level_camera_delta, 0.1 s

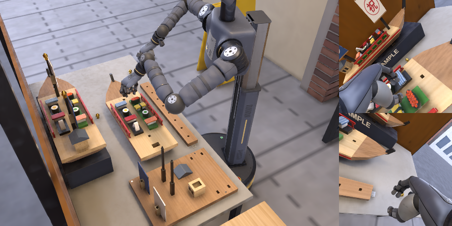R -154 1093 1681, 0 100 0, -99 0 -15, 30, tips 15 24 124, 24 69 125, 6 70 125, -10 40 66, -21 39 60. L -226 1062 1335, -1 100 -1, 94 1 34, 28, tips 15 -26 124, 24 -68 125, 7 -68 126, -10 -41 66, -21 -39 59. Base. Camera 1205, -1 67 74, 100 1 0

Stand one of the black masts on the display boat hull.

R501499499500500500501t500500500i500500500m500500500r499500500l500500501 L528500467506499503501t500501500i500500500m500500500r500500500l500500500 B500500500
